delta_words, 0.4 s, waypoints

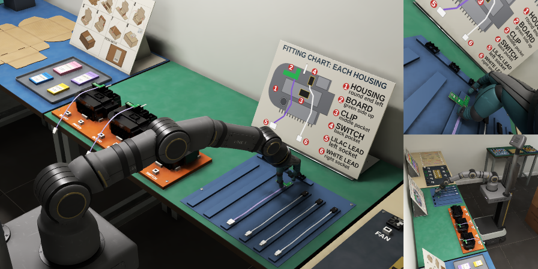R 239 1059 1375, 0 100 0, 81 0 59, 21, tips 13 15 104, 13 63 105, 5 36 62. Base. Camera 1079, -1 55 84, 100 1 0

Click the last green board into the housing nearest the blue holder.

R down 2 close 6t500505500i500496500m500500500
